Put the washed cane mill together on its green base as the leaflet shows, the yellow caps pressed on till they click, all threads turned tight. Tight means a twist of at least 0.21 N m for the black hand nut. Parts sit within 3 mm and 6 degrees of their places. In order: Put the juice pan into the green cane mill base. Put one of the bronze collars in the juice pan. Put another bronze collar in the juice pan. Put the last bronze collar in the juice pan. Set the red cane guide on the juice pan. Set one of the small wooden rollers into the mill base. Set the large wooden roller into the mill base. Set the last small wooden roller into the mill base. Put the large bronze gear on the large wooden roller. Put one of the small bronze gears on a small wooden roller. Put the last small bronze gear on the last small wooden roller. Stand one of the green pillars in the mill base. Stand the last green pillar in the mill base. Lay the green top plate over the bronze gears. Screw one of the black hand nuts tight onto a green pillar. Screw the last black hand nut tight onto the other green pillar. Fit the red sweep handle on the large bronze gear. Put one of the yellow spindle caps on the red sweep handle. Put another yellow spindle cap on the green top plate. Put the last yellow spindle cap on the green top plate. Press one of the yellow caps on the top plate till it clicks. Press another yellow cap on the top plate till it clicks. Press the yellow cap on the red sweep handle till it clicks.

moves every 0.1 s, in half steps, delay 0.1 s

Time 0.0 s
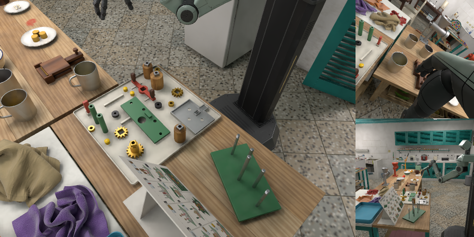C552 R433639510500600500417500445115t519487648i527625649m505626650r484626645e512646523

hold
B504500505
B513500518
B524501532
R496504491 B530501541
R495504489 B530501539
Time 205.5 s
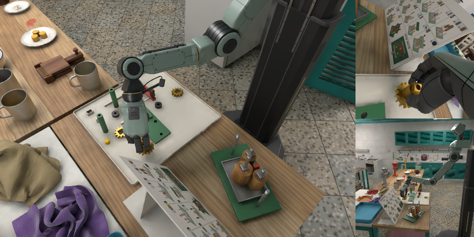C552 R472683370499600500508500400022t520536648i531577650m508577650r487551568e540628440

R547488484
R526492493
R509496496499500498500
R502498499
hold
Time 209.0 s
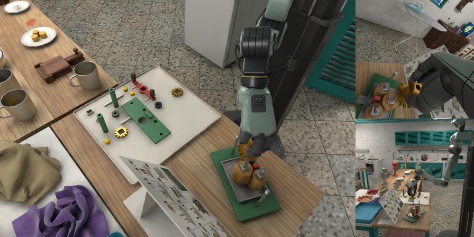C552 R552642342500600500502500400022t520536648i531577650m508577650r486552567e580623443

R498522501
R497506502500502500500
hold
R501496502500500500500
hold
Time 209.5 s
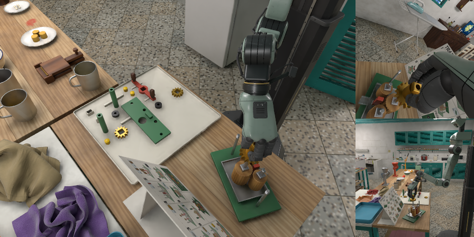C552 R553647342500600500502500400022t520536648i531577650m508577650r486552567e581623444

R497500502499504498500
R495504503496508498500
R498506504497506499500
R499506503498504501500
R501508502500502500500
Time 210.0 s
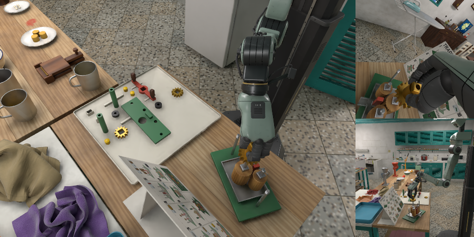C552 R552648343501600498498498400022t520536648i531577650m508577650r486552567e582624446

R500506500
R500502500
hold
hold
hold
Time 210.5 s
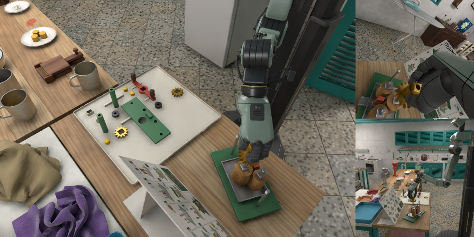C552 R552650343501600498497498400022t520536648i531577650m508577650r486552567e582624447

hold
R500514500
R500532500
R501544502
R499548503
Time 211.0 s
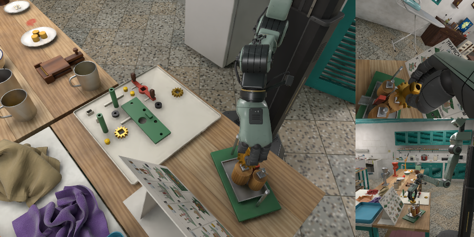C552 R552655343501600498497499400022t520536648i531577650m508577650r486552567e583624448

R499542503
R499530503
R498514501
Rt502530489i497483494
hold
